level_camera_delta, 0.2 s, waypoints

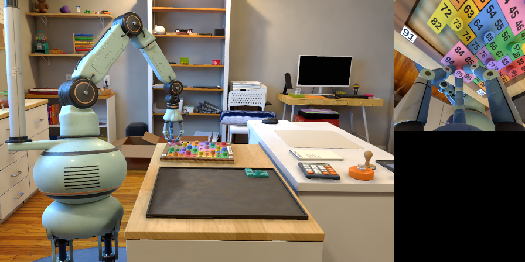R -110 411 1729, -1 100 -1, 23 -1 -97, 16, tips 0 -16 147, 15 9 147, -13 7 146. Base. Camera 1197, 0 21 98, 100 -2 0

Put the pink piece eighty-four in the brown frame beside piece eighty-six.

R501501504501500500485t500506498i493494496m506497497 B500500500
